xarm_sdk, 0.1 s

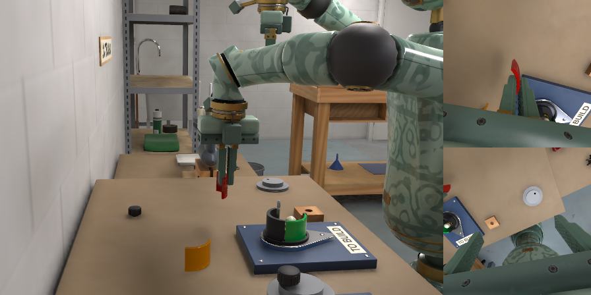R 443 -11 309, 0 0 -100, 0 -100 0, 110. L 519 219 106, 2 -1 -100, -96 -29 -1, 5. Base. Camera 449 1120 375, 9 -97 -22, -100 -9 2
right.set_servo_cartesian([443.2, -10.8, 309.4, -180.0, 0.1, 0.0])
right.set_gripper_position(850)
left.set_servo_cartesian([518.7, 218.5, 105.9, -179.2, -0.6, -73.4])
left.set_gripper_position(41)
base.move(0.0, 0.0, 0.0)

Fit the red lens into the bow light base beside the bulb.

right.set_servo_cartesian([443.1, -10.8, 309.3, -180.0, 0.0, 0.0])
left.set_servo_cartesian([470.7, 237.9, 120.4, -179.6, -0.2, -50.9])
left.set_gripper_position(2)
